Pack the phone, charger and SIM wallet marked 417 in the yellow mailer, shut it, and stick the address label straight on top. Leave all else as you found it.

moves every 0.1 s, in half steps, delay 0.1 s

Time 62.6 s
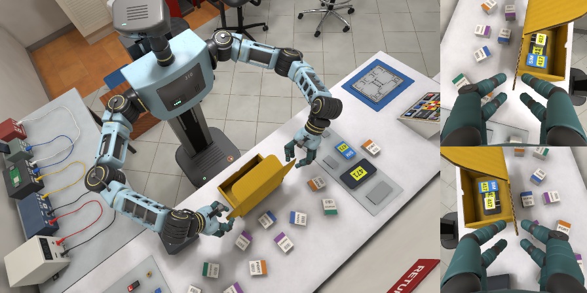C563 R476699278549584523546497411021t518481631i519519631m481519631r481481631e383663304 L542699328467584458425503566022t519519631i519481631m481481631r481518631e543674423

Rt500504500i500495500m500495500r500505500 Lt500496500i500504500m500505500r500496500
Rt500504500i500495500m500494500r500505500 Lt500496500i500504500m500505500r500496500
Rt500504500i500495500m500495500r500505500 Lt500496500i500504500m500505500r500496500
Rt500504500i500495500m500494500r500505500 Lt500496500i500504500m500505500r500496500
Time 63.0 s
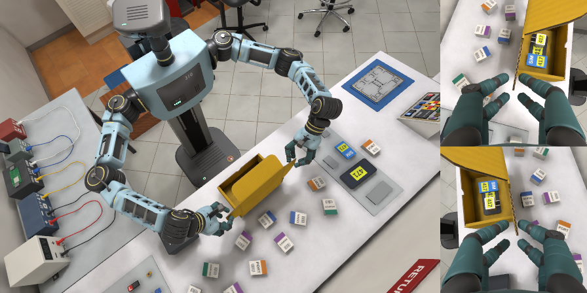C563 R476699278549584523546497411010t518487631i519513631m481512631r481487631e383663304 L542699328467584458425503566012t519514631i519486631m481487631r481514631e543674423

Rt500504500i500497500m500494500r500505500 Lt500496500i500504500m500505500r500496500
Rt500504500i500501500m500494500r500505500 Lt500496500i500504500m500505500r500496500
Rt500504500i500501500r500505500 Lt500501500i500504500m500505500r500496500
Rt500504501 Li500504500r500496500
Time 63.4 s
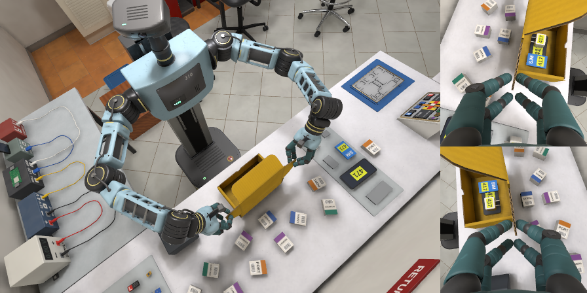C563 R476699278549584523546497411003t518492631i519511632m481506632r481492631e383663304 L542699328467584458425503566003t519510631i519491631m481493631r481509631e543674423

R496498507499508501500t500501499i500495498m500495498r500504498 L495500506500492500500i500504500r500496500
R494498516497520503500t500505497i500488495m500488494r500511495 L487500512501480499500t500498499i500502499m500504498r500497499
R489498525499534504500t500509495i500481492m500481490r500517491 L477498520503466497500t500492497i500509495m500511494r500490495
R486498533499544504500t500512494i500480491m500479488r500520489 L472498526505456497500t500488495i500515492m500518490r500484491
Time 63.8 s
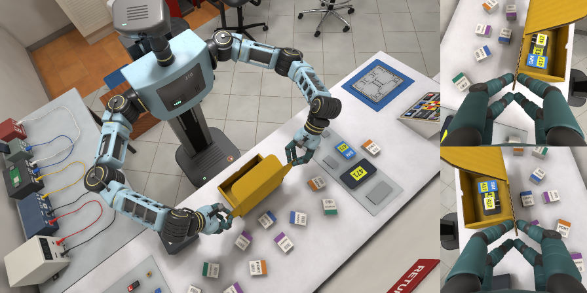C563 R476699279549585519542497409000t518494630i519509631m481505631r481494631e381662304 L541700329469585457422503562001t519511630i519494631m481494631r481507631e544674426

R487498536499550504500 L467496525505450497500t500488495i500517491m500519489r500482490
R489498539498552506500 L464498522504448498500t500490496m500518490
R494498540499554507500t501510495 L463498518504446498500
R497498543499552507500i500481490 L461498514506446500500i500517490
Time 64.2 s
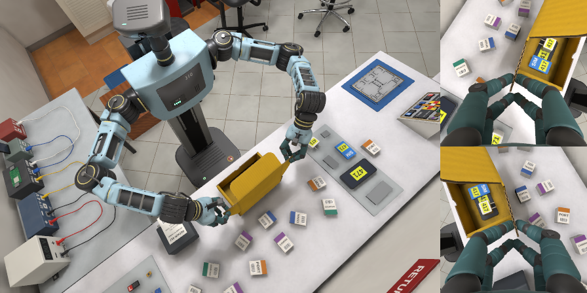C563 R474699283550586507520497402000t518495630i519509631m481505631r481494631e375661305 L538699332481586453410504543000t518508630i519494630m481496630r481506630e545674431

R500498543500552506500 L458498508507446498500
R504498544499552507500 L455498505507448498500
R505500542499552507500 L455498503505448497500
R509500541498554506500 L456498498505446497500
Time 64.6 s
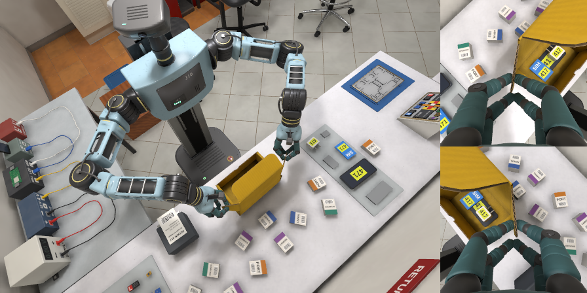C563 R474699289546588491489496401000t519495630i519509631m481505631r481494631e373658305 L532699334497588453401504512000t518507629i519493630m481496630r481506630e545673432

R512500540498554506500 L459500495505446497500
R514500539498554506500 L458500492505446497500
R518502540497552503500 L457502491504446496500
R519506541494552500500 L454504488500448494500
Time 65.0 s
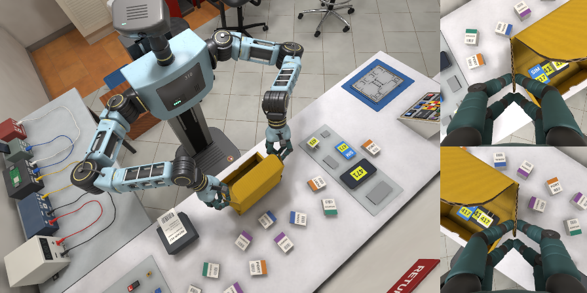C563 R475699295539589478461494408000t519495630i519509631m481505631r481494631e378656305 L526699334512589457401505484000t519507629i519493630m481496630r481506630e544672426

R519508541491548498500 L453508487495450490500
R519512541488544495500e551482503 L454510488492456491500
R516510536488532495500e541490502 L463510491492466491500
R511508523493520496500e530492503 L476508494
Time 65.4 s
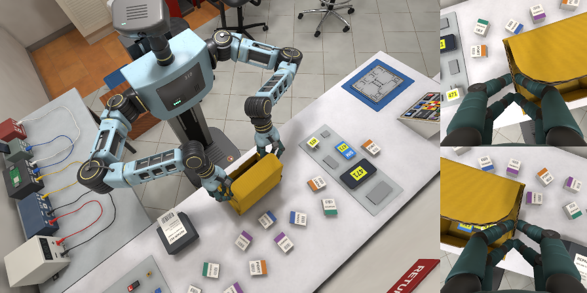C563 R478699300534588467441492420000t519495630i519509631m481505631r481494631e384655305 L521700333525588459408508461000t519507630i519493630m481496630r481506630e542672420

hold
hold
hold
Rt499509496i501480490
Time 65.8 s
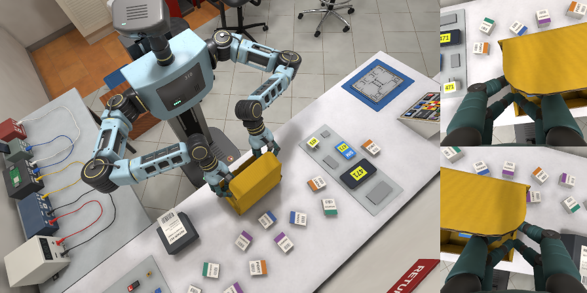C563 R479700302532586461434491426000t520495630i519509631m481505631r481494631e387653305 L518701332531586460413509452000t519507630i519493630m481496630r481506630e541673417

hold
R498506506494498498500t499506497i501485493m500484492r500515492 L493506505497502495500t499495498i500513494m500514493r500488494
R491514516487498491500t499504498i501488495m500488494r500512494 L488514513488502489500t499497499i500509496m500510495r500491496
R483524525479498484500t499503499i502490496m500490495r500510495 L480524522481500483500t499499500i500507498m500508497r500493497
R479532532473498479500t499502499i502492497m500492496r500508496 L475532531473500476500t499500500i500505498m500506497r500495498
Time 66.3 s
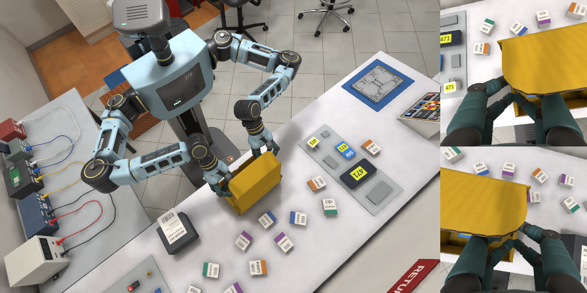C563 R479701303534585459434490426000t519494630i519509631m481505631r481494631e387654305 L518701333533585458413510452000t519508630i519493630m481495631r481507630e541673418

R478538534469498475500t499501500i502494498m500493497r500507497 L474538533470500473500i500504499m500505498r500496498
R478542531466498472500i502494498m500494498r500506498 L476542533467500471500m500504498r500497498
R477544525464498471500i501495498r500505498 L479544530467500471500t500499500i500503499r500497499
R479544521464498471500i501496499m500494498 L483544528466500469500t500500499i500503499m500503499r500497499e503518521
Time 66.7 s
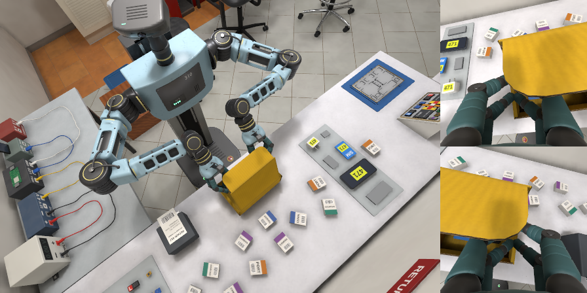C563 R475706307545570445432486428000t519493631i519509631m481505632r481493631e382659304 L514706338545570444415514449001t518509631i519492631m481495631r481508631e542678423

R478544518467498474500i501496499m500495498r500505498 L482542524467502474500t500501500i500502499r500498499e506470502
R484540521470498476500t499501500i501496499e524494500 L484538521470502476500e506402473
R487532512478500483500i501496499e540450503 L493530517478502483500t500499500m500503499e502376456
R490518505485500490500i501496498r500504498e539438505 L501518514487500488500e498400463
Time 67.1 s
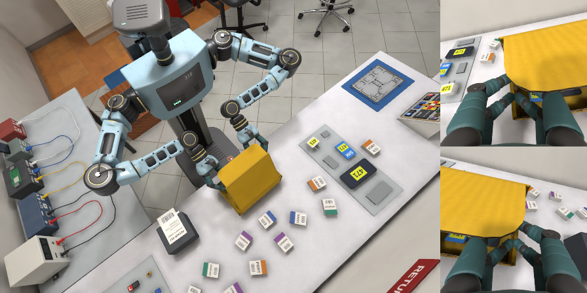C563 R473711310553555435431484430001t519493631i519510631m481506632r481493632e382662304 L512712340552554434417516447003t519510630i519491631m481495631r481508631e543675424

Rt500501499i501496498e523458504 Li500503499m500502499
Ri501496498
Ri501496498m500496498
Ri501496499
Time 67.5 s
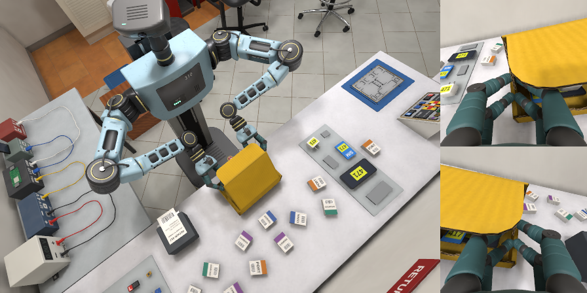C563 R472714310556548432430483431001t518493631i519510631m481505632r481493631e387655305 L512714342555547431417517446002t519509630i519491631m481495631r481508631e542662419

Ri501496499
Ri501496499 Lt500502501i500500499m500500499r500501500
Ri501496498 Lt500511501i500491501m500489501r500510501
Ri501496498 Lt500520501i500481501m500478501r500520501
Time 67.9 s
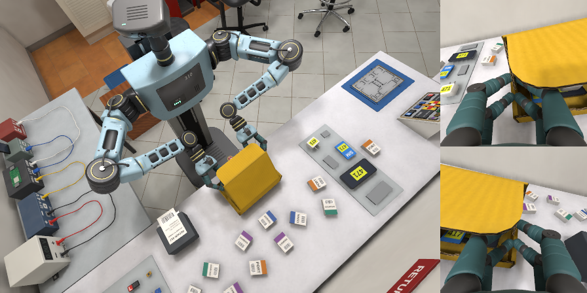C563 R472714310555548432430483431001t518493631i519510632m481506632r481493631e387655305 L512714342555548431417517446004t519510631i519490631m481494631r481509631e542662419

Ri501496498 Lt500520500i500479500m500475500r500522500
Ri501496499
Ri501496499 Li500492499r500508499
Ri501496499
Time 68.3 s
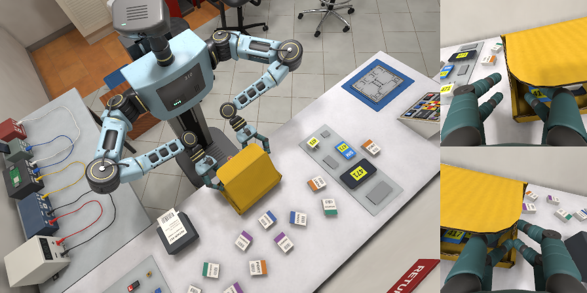C563 R472714310555548432430482431001t518493631i519510631m481506632r481493631e387655305 L512714342555548431417517446045t519531631i519470631m481470631r481530631e542662419

hold
hold
hold
L494498510506500502500
L482496524515498508500
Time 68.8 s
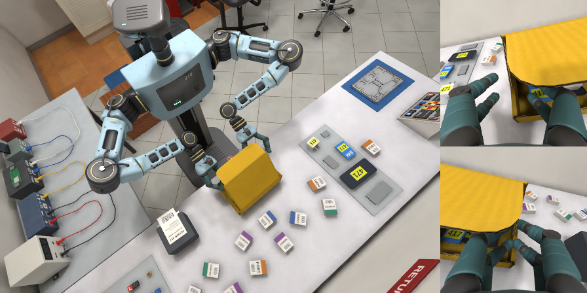C563 R472714310555548432430482431001t518493630i519510631m481506632r481493631e387655305 L512714342555548431417517446048t519532631i519468631m481468631r481532631e542662419

L472492537523498513500
L467490549529498518500
L479488551534506522500
L496488547534516525500
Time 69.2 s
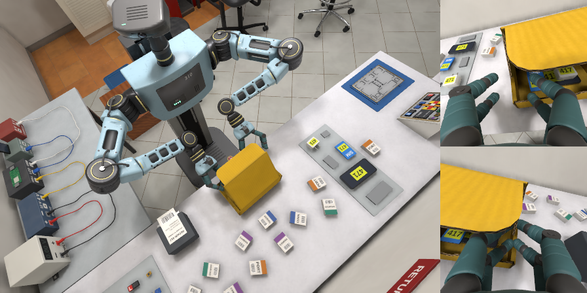C563 R472714310555548432430483431001t518493630i519510631m481506632r481493631e387655305 L508713348551561439416518448048t519532631i519468631m481468631r481532631e543660421

L517486542531528525500
L532482539526536525500
L543478536517542523500
L550474534511546521500
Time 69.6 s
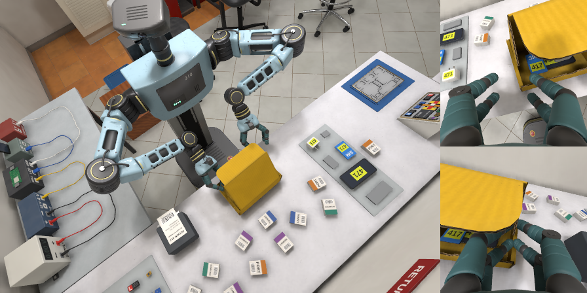C563 R472714310555548432430483431001t518493630i519510631m481506632r481493631e387655305 L511712354532576443407514466048t519532631i519468631m481468631r481532631e546657439

L554470532507548517500
L556466531505548515500
L554462527502550515500
L551458518502550515500
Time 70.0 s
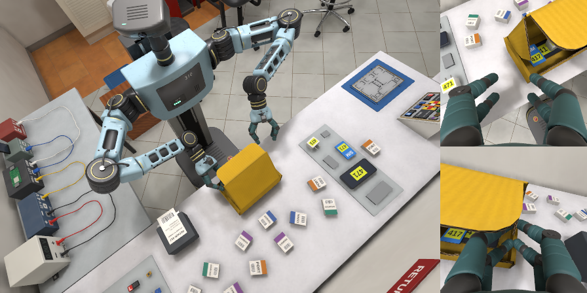C563 R472714310555548432430482431001t518493630i519510631m481506632r481493631e387655305 L519707359511580441401506490048t519532631i519468631m481468631r481532631e545659461

L538450502502550515500
R499500501 L522442485502550515500
L504430463502550515500e509472460
L487418443502550515500
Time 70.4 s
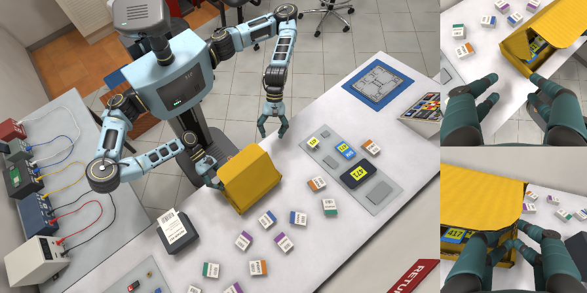C563 R472714310555548432430482431001t518493630i519510632m481506632r481493631e387655305 L524699358489581443401498517048t519532631i519468631m481468631r481532631e544658464

L470410425505550515500
L458410415505550515500
L446420407505550515500
L433438400504550517500
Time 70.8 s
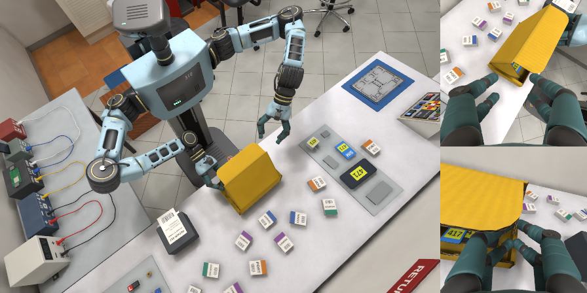C563 R472714310555548432430482431001t518493630i519510631m481506632r481493631e387655305 L520688348471582450408490538048t519532631i519468631m481468631r481532631e546653453

L422460398502546515500
L412482397502542515500e478490357
L406496401502540513500
L405506402502536513500
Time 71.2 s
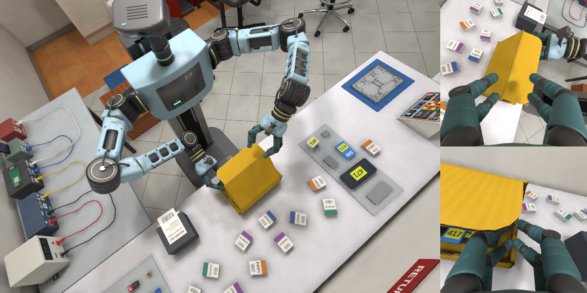C563 R472714310555548432430482431001t518493630i519510631m481506632r481493631e387655305 L508682332453580462422482559048t519532631i519468631m481468631r481532631e544649431

L407514406502534510500
L410522415502530510500
L422530431502524507500
L438538453
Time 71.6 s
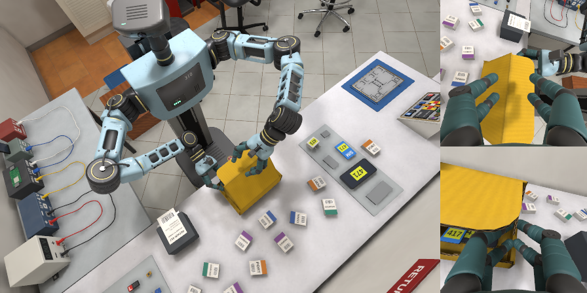C563 R472714310555548432430482431001t518493630i519510631m481506632r481493631e387655305 L492684317441577475437476573048t519532631i519468631m481468631r481532631e535651407

L455542473499508501500
L468542488
L478534494
L487522499
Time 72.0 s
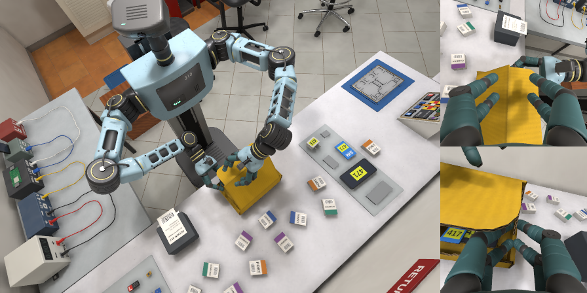C563 R472714310555548432430482431001t518493630i519510631m481506632r481493631e387655305 L485690313440577477439475576048t519532631i519468631m481468631r481532631e532654402

hold
hold
hold
hold
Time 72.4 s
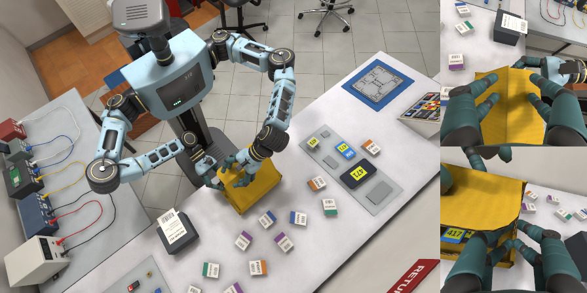C563 R472714310555548432430482431001t518493630i519510631m481506632r481493631e387655305 L485692313440576477439475576048t519532631i519468631m481468631r481532631e531655401

hold
hold
L502500504
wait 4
Ri500498499m500498499r500502499
Ri500501500m500499500r500499500
Rt500498500i500502500m500502500r500498500 Lr500500501
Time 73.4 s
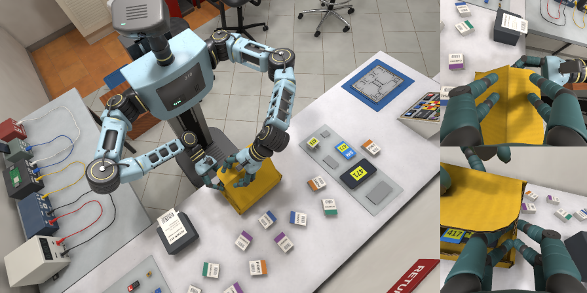C563 R472714310555548432430482431001t518493630i519511632m481506632r481492631e387655305 L485692313440577477439475576048t519532631i519468631m481468631r481532631e532655402

Rt500495500i500504500m500504500r500496500
Rt500489500i500509499m500513499r500490499
Rt500490501i500510499r500490500
Ri500506500
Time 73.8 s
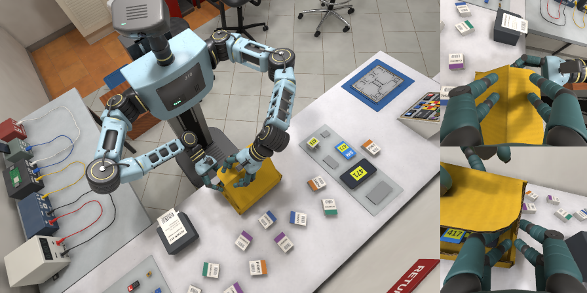C563 R472714310555548432430482431015t518486630i519517631m481513632r481486631e387655305 L485692313440576477439475576048t519532631i519468631m481468631r481532632e532655402

Ri500501500
Ri500498500 Lr500500499
Rt500499500
hold
hold
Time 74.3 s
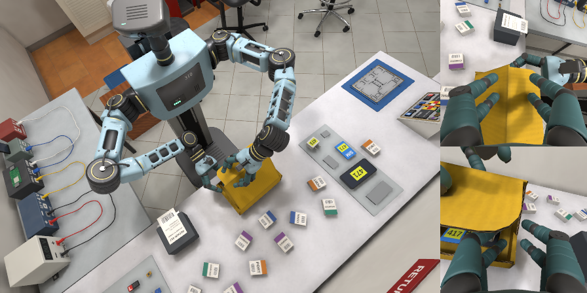C563 R472714310555548432430482431022t518481631i519520631m481519631r481481632e387655305 L485692313440577477439475576048t519532631i519468631m481468631r481532631e532655402

R494498510503500503500
R480494525511502512500
R467492537518502522500
R457488542526502528500
R454488531529494531500
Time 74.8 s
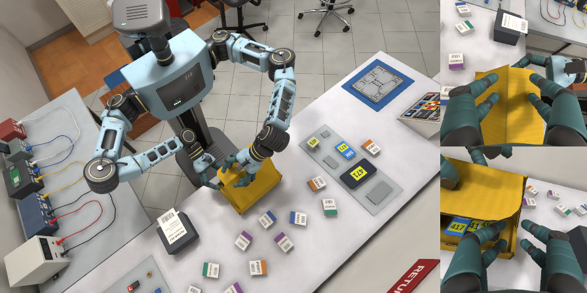C563 R468713314550557436431482430022t518481631i519520631m481519631r481481632e386653305 L485692313440576477439475576048t519532631i519468631m481468631r481532631e532655402

R454488510530482529500
R458490492530470524500
R463494481528460517500
R469500475525454509500 Lr500500501
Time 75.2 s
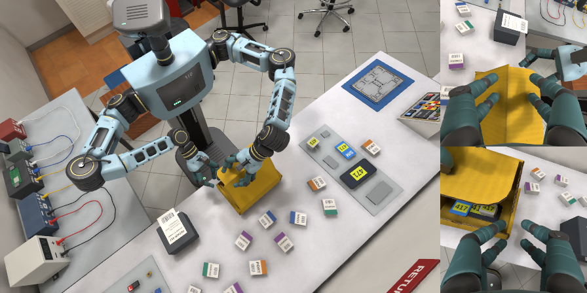C563 R461712315548573452442484420022t518481631i519519631m481519631r481481632e371650307 L485692313440576477439475576048t519532631i519468631m481468631r481532631e532655402

R476506473520450502500
R483510471515448498500
R487516472512448495500 L500500503
R496522478511450494500
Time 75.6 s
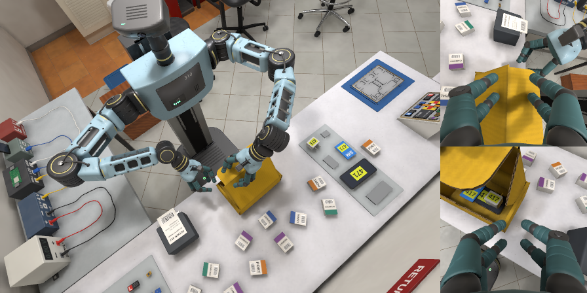C563 R458714311557578473466493406022t518481631i519519631m481519631r481481632e354654312 L485692313440577477439475576048t519532631i519468631m481468631r481532632e532655402

R508530485511452494500
R517536493508460494500
R520538499507468495500 Lr500499499
R517536502505478497500
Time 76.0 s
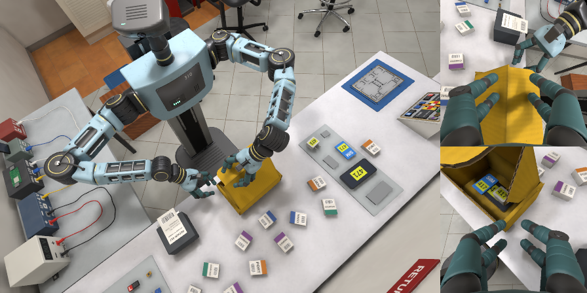C563 R460719309563577491488499401022t518481631i519519631m481519631r481481632e351657313 L485692313440577477439475576048t519532631i519468631m481468631r481533632e532655402

R510530504
R504522504
hold
hold
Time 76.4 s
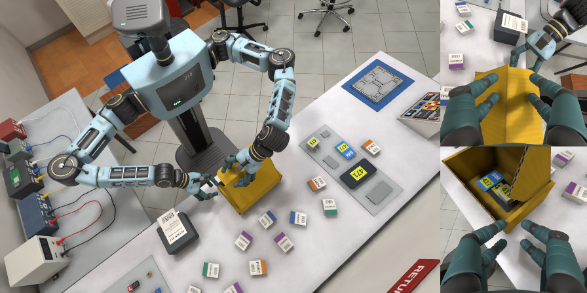C563 R461723310564576496494501400022t519481631i519519631m481519631r481481632e353657312 L485692313440577477439475576048t519532631i519468631m481468631r481532631e532655402

R501506501499500501500
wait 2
Rt499498501 Lr500500501
L499504504494500495500
L494512510484500488500e514488520
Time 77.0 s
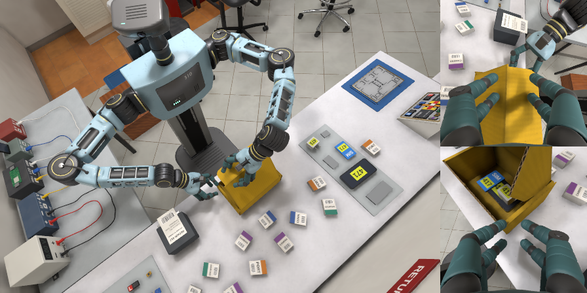C563 R461723310565576496494501400021t519482631i519519631m481519631r481481632e353657312 L485692313440577477439476576048t519532631i519468631m481468631r481532631e532655402

L491520516473500479500
L490526518467500474500
Rt499498501 L491530516467500474500
L494534513470502476500
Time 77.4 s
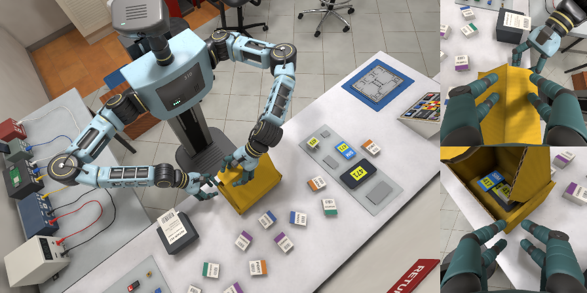C563 R461723310565576497494501400022t519482631i519519631m481519631r481481632e353658312 L484694315447579468438489577048t519532631i519468631m481467631r481532632e534653406

Rt499497501 L496536507475502480500m500501500
L500538503479502484500r500500499
L503538500482500487500r500499499
L503540500487500491500
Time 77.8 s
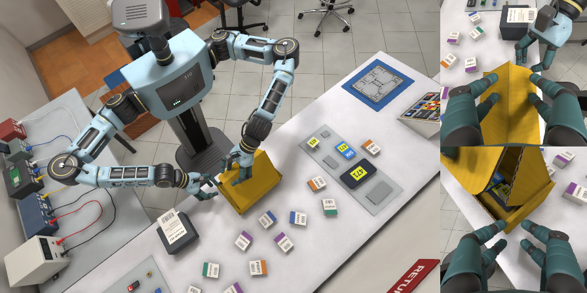C563 R461723310565576496494500400022t519482631i519519631m481519631r481481632e353658312 L483700316456578456438509578048t519532631i519468631m481468631r481534631e537653410

L504540498491500492500
L503542500491500492500r500497500
Rt500497501 L501540501490500491500r500496500
L499540504485500487500r500495500
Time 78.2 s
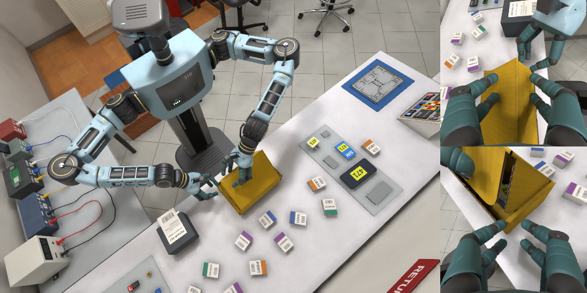C563 R461723310565576496494500400022t519481631i519519631m481519631r481481632e353658312 L483706315460578452439516577048t519532631i519468631m481468631r481535631e538654411

R500506503 L496538507481500486500m500501501r500494500
L492534512478500483500r500493500
Rt499497502 L492526512481500486500
L495518509r500491500e499488501
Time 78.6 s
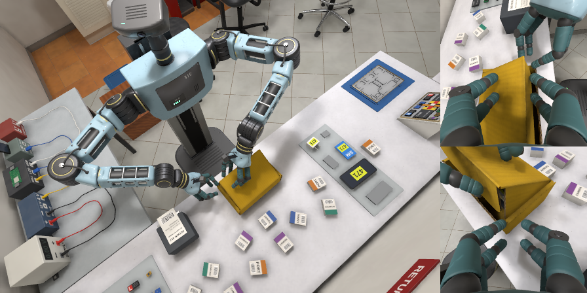C563 R461723310565576496494500400022t519481631i519519631m481519631r481481632e353658312 L483711316465576445440527575048t519532631i519468631m481468631r481536631e538654412

Lm500502500
Lr500491499
Rt499496501
Lm500504499r500491499
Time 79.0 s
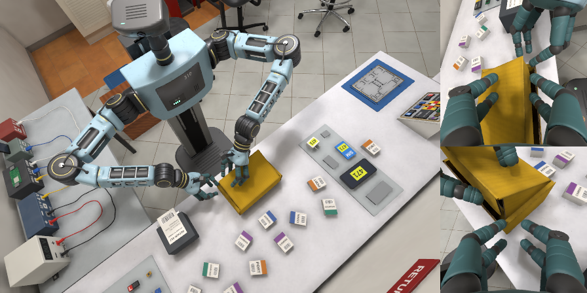C563 R461723310565576496494500400022t519481632i519519631m481519631r481481632e353658312 L482712317468574441441533574048t519532631i519468631m481466632r481534631e538652413

Lm500505499
Rt498496501 L501502501503500503500t500512500i500487500m500491499r500505500
L500504503509500508500t500518500i500482500m500483499r500514500
L499506504515500513500m500481499r500516500
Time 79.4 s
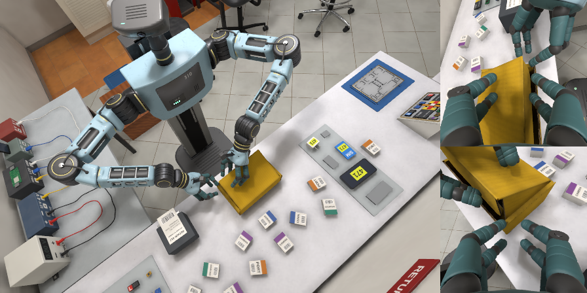C563 R461723310565576496494501400022t519481631i519519631m481519631r481481632e353658312 L482713318467575442441532574067t519542631i519459631m481459631r481539631e538652413

Rt499496500 L496506507518500513500m500488500r500514500
L492506509518500513500m500497500r500507500
L494508510519500514500r500502499
L494508510518500516500
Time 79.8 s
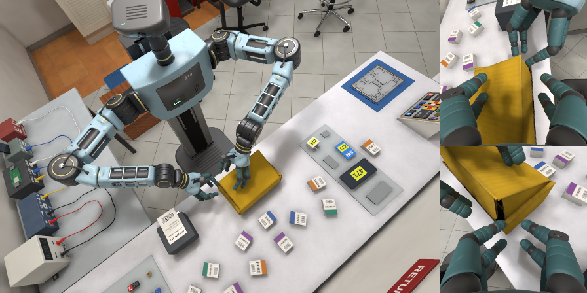C563 R461723310565576496494501400023t518480630i519519631m481519631r481481632e353658312 L481714318462577449439521577083t519550631i519451631m481447630r481551631e538654412

L495510509518500516500m500504501
R493498499t499497502 L495516509516500515500m500506501
R485482492 L496516507513500512500m500508502
R466468481503502500500 L495516506512500511500m500509502
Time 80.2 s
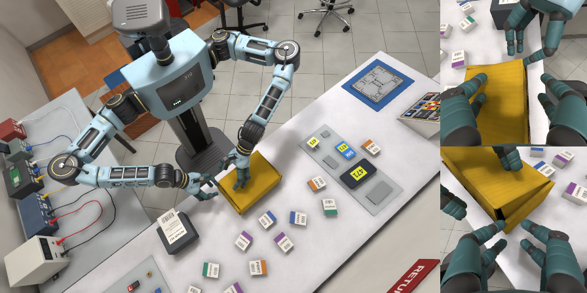C563 R461723309564576496494501400025t518479632i519519631m481519631r481481632e352658312 L480715319456578455438510578083t519550631i519451631m481445630r481550631e538657411

R442456469511504497500t500501500 L495514506510500509500m500510502
R416454462521508492500t501503499 L493514507m500510502
R396454458528512487500 L493514507m500511502
R383456454533514484500 L495514506m500512501
